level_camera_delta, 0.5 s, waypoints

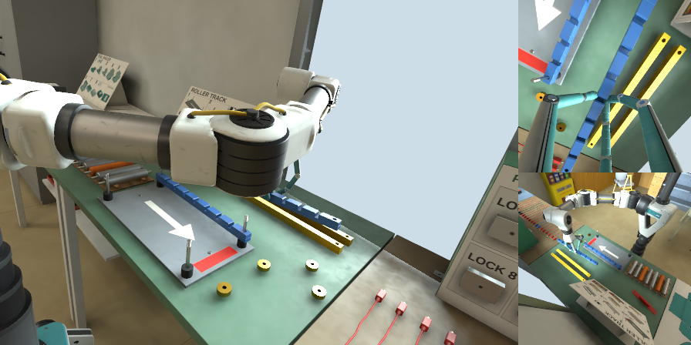R 95 356 714, 0 100 1, 67 0 74, 9, tips 0 -22 198, 3 4 199, -3 5 196. Base. Camera 453, 6 38 92, 99 -16 0

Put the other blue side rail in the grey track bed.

R496497505499500500531t499536486i473467478m528481483 B422601501
